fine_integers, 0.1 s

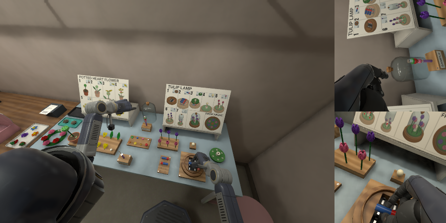R 413 -41 856, -5 34 -94, 99 14 0, 4, tips 15 31 124, 16 55 126, 6 45 63, -10 43 56, -22 42 51. L 521 449 1055, 46 44 -77, -69 72 0, 72, tips 15 12 123, 16 -105 124, 6 -44 75, -10 -40 66, -22 -39 60. Base. Camera 110 27 1572, 67 22 -71, 32 -95 0
41272,-4141,85621,-18742,-21568,-3268,358,1485,3150,12420,1612,5502,12564,625,4513,6281,-1004,4301,5582,-2181,4172,5051,52112,44904,105513,-9241,23036,3299,7194,1509,1227,12299,1560,-10548,12382,590,-4386,7473,-1009,-3979,6633,-2152,-3898,5962,0,0,0

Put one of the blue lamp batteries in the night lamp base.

41425,-4406,84825,-18844,-21491,-3265,0,1885,6000,11220,2162,2802,11114,625,4513,6381,-1004,4301,5682,-2124,4131,5080,52103,44906,105516,-9236,23039,3312,7189,1501,1195,12310,1576,-10563,12423,591,-4385,7463,-1018,-3989,6627,-2096,-3934,5916,-8,-7,1
